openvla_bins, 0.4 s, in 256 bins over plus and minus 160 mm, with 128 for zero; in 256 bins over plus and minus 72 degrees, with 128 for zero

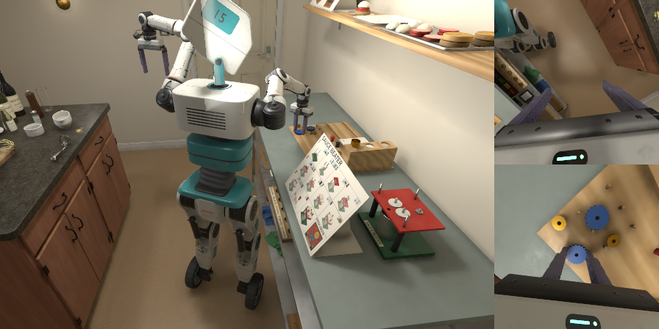R 319 -203 1741, 1 83 56, 77 35 -53, 47. L -492 -504 1547, 1 83 56, -94 -19 29, 128. Base. Camera 835, -1 -83 -56

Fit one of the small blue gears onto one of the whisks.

132 119 100 128 128 128 74 128 128 128 128 128 128 255 128 128 128
